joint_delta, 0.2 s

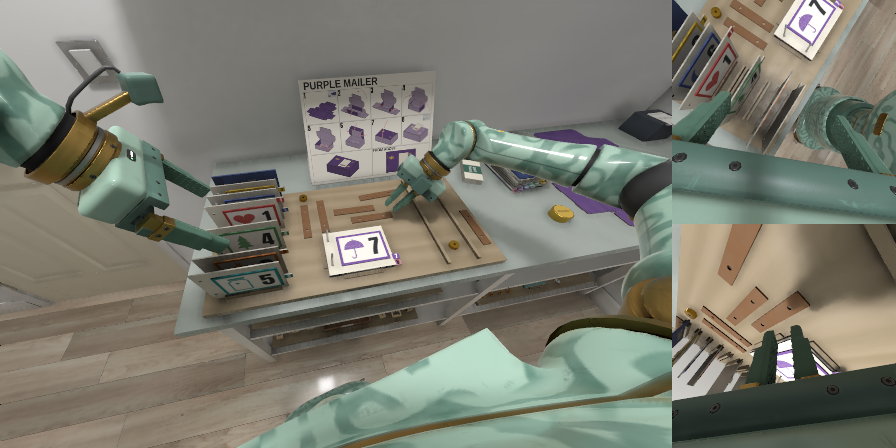R joints 69 70 -72 97 -92 74 37, 486 -317 74, 11 54 -83, -63 -61 -48, 16. L joints 121 44 -96 121 130 -73 16, 416 68 266, 8 -46 -88, -99 -17 0, 110. Torso joints 296. Base. Head -21 51. Camera 154 -27 505, 58 -22 -78, -36 -93 0

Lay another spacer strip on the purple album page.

R576458447511338530773500 L503500501500503498501500 T498 B500500500
